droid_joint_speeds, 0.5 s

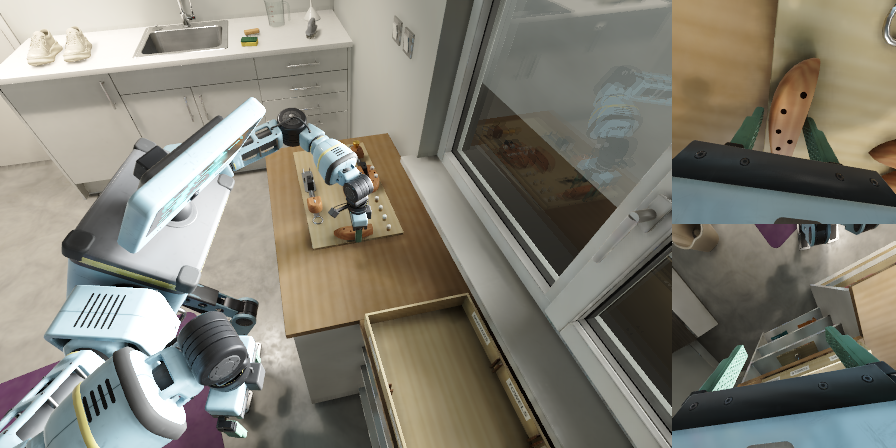R joints 30 118 30 121 -53 94 -138, 362 -353 295, 0 0 -100, 0 100 0, 110. L joints 133 42 -113 93 96 -73 58, 562 256 31, 0 0 -100, -17 99 0, 55. Torso joints 308. Base. Camera 544 -526 945, -5 67 -74, 100 4 -2

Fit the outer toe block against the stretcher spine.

[0.00, 0.00, 0.00, 0.00, 0.00, 0.00, 0.00, 0.00, 0.01, 0.00, 0.00, 0.00, 0.01, -0.01, 0.00, 0.76, 0.000, 0.000, 0.000, 0.000]
